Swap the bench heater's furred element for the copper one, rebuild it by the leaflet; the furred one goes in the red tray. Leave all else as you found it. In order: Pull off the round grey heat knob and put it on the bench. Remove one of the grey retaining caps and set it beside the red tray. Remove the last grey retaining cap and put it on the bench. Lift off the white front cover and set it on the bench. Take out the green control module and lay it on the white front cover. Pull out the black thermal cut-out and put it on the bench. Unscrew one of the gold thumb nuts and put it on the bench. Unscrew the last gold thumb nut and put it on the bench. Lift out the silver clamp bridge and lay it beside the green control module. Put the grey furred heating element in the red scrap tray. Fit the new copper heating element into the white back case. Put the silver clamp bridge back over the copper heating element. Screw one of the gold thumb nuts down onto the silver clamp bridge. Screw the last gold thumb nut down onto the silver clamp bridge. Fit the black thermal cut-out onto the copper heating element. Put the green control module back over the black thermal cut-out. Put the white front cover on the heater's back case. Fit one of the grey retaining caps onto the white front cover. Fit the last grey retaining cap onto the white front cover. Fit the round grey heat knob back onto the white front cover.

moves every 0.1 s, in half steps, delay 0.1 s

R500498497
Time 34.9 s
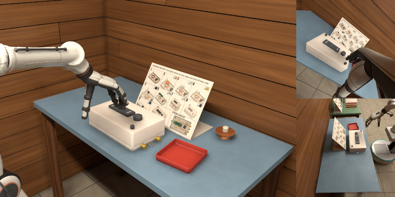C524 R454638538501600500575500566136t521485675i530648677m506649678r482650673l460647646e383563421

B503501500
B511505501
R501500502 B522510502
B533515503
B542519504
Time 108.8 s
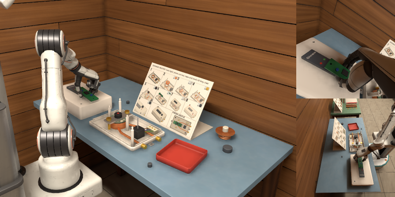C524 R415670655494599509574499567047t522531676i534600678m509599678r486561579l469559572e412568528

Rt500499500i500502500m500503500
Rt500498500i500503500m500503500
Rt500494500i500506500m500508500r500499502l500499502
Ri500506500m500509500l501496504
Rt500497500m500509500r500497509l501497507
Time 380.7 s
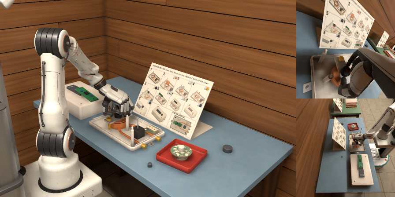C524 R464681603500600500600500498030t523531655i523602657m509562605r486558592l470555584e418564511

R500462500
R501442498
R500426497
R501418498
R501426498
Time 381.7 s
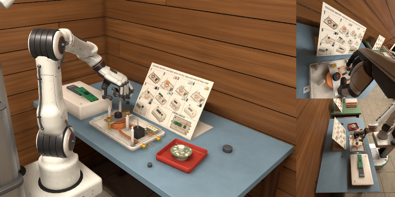C524 R464659603500600500600500497030t523531655i523602657m509562605r486557594l470555584e417563502

hold
Rt500500502i500502503m500500501
Rt500493510i500511513m499501516
Rt501476520i502529521m498518548
Rt499462518i507538516m499561567
Rt499463509m501580553
Rt498477500i508515499m501559522
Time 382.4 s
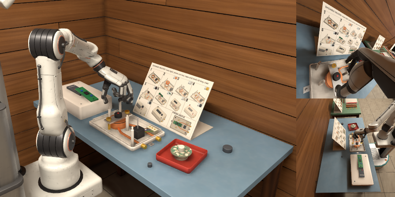C524 R464659603500600500600500497114t523494677i529642678m508615676r486557594l470555585e417563502

Ri505506499m501532502
Rt499497499m501513499
hold
hold
hold
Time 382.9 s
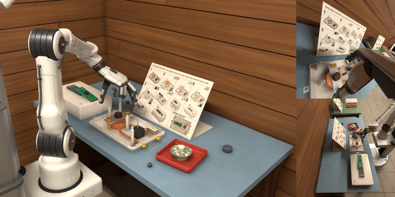C524 R464659603500600500600500497136t522484675i534648677m509649678r486557594l470555585e417563502

R495492504t500509501i500495501m500496500
R489486512t500514501i500489501m500490500
R480486520502494501500t500516501i500487500m500487500
R472490527502488501500t500513500i500489499m500487500
R465490536503482500500t500514500i500489500m500488500
R460492543504476501500t499515500i500487500m500488500
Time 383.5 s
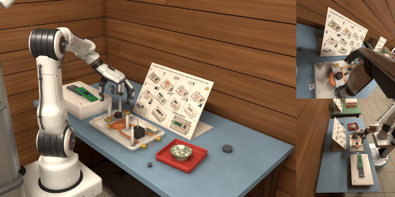C524 R459656609500600501600500504108t522504676i533632678m509634678r486557594l470555584e417563504

R455494546504476501500t500515500i500486500m500488500
R453494545504478501500t500512500i500488500m500488500
R451496548506478502500t500509500i500488500m500488500
R455496546506480502500t500501500i500495500m500488500
R454498548505478504500t500501500i500495500m500495500
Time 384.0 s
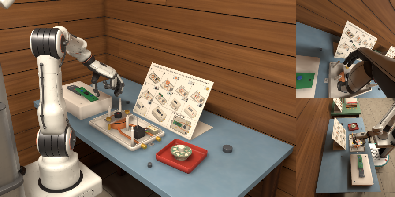C524 R446655622500600504597499525069t521523676i533612678m509614678r486557594l470555585e416563508

R454500548505478504500t500502500i500497500m500496500
R455500549505476504500t500508499i500495499m500498499r500500499l500500499
R454500548505476504500t500501500i500499500m500498500r499500500l500500501
R454502548506478502500t500506500i500496500m500496500r500500499l500500499
R454502548506478502500t500498501i500501501m500500501r500500501l500500501
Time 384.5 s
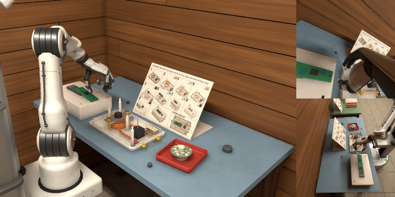C524 R433655636497600506589500545060t521527676i533608678m509608677r486557593l470555585e415564514

R455502546505478504500
R460502543505480504500
R464504538506478505500t500498500
R467506533506476505500
R473508529505482504500
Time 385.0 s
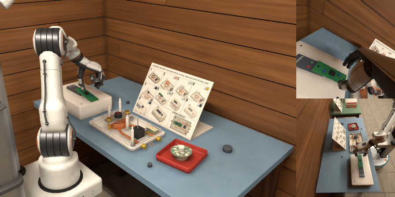C524 R421657649494600507578500563062t521525677i533608678m509608678r486557594l469555585e413566520

R479512524503492502500
R484516518
R489518512
R494518505
R497514500
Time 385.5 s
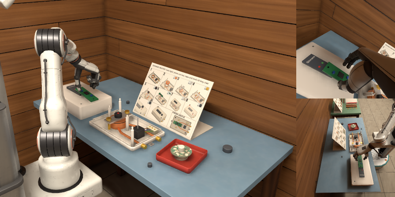C524 R415661655492599508574500567062t521525677i533608678m509608678r486557594l469555585e412567525

R500506497
hold
hold
hold
R502514497
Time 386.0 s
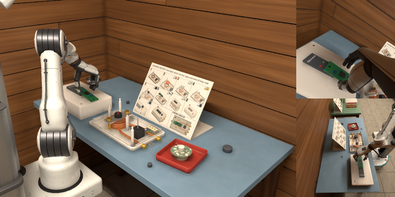C524 R415663655492599509574500567062t521525677i533608678m509608678r486557594l469555585e412567525

R501530496
R500534497500498500500
R500522497
R501512496
R501502498
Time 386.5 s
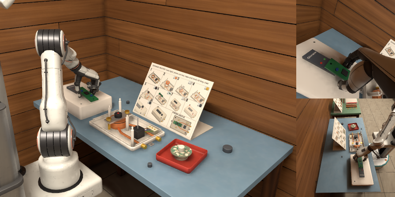C524 R415670654492599508573500568062t521525677i533608678m509608678r486557594l469555585e412568527

hold
Rt500504500i500497500m500497500
Rt500506500i500494500m500495500
Rm500495500
Rt500505500i500494500m500495500
Rt500505500i500494500m500495500
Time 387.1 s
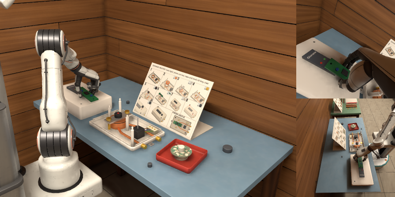C524 R415670655492599509573500568051t521530677i533602678m509603678r486557594l469555585e412568527

Ri500494500m500495500
Rt500500499i500499500m500495500
Rt500504499i500497499m500499499r500500499l501500499
R500500497t501510498i500496499m500498499r500501496l501501497
Rt501516497i500494498m500496498r500500496l501501496
Ri499494499r500500496l501501496
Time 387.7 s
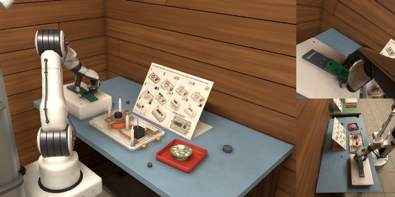C524 R415670654492599509573500568046t521532677i534599678m509599678r486557592l470556583e412568527

Ri499493499r500500496l501501496
Rt501513498r500500496
R501498498m500495499r500501496l500501497
Rr500501496l500500497
hold
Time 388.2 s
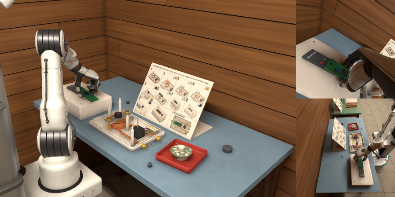C524 R415670654492599509573500568045t521533676i534599678m509600678r486558586l470558578e412568527

Rr499501496l500501497
hold
Ri499493498r499501497l500501497
hold
R501492498r500502498l500501498
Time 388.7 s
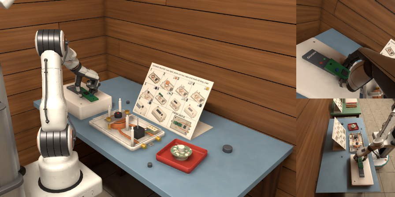C524 R415670654492599509573500568045t521533677i534599678m509599678r486559581l469559573e412568527

R500486497
R500472497
R504464495
R519462479
R537468461498500499500
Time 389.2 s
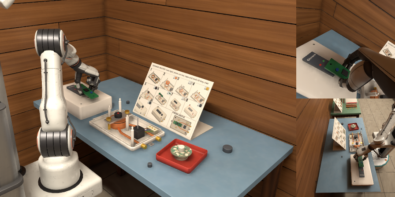C524 R417663653492599508573500568045t521533677i534599678m509600678r486560580l469560572e413567523

R551476446497500498500
R558486436497498498500
R562492434495498496500
R562494434496500495500t502513498m499494498r500501499
R562496434496500495500
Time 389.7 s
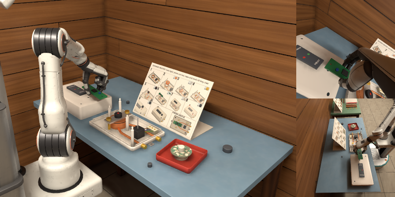C524 R433660636495600506573499569045t521533677i534599678m509600678r486560579l469560572e416563508

R561498433495500496500
R562498434495500496500
R562500434496500495500
R561502433496498495500
R560504435495498494500
